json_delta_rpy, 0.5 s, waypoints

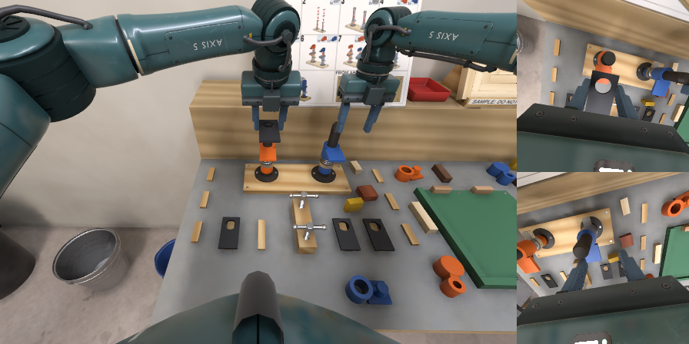R 573 -238 206, -3 0 -100, 1 -100 0, 58. L 545 -24 231, 25 0 -97, 0 -100 0, 45. Base. Head 0 44. Camera 107 1 496, 72 0 -69, 0 -100 0

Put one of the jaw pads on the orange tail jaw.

{"right": {"position": {"x": 14.2, "y": -6.8, "z": 1.0}, "rotation": {"roll": -0.3, "pitch": -1.8, "yaw": -1.7}, "grip": 0.52}, "left": {"position": {"x": 23.9, "y": -2.4, "z": -2.8}, "rotation": {"roll": 0.1, "pitch": -0.3, "yaw": -0.3}, "grip": 0.34}, "base": {"forward": 0.4, "left": -0.1, "turn_left": 0.0}}
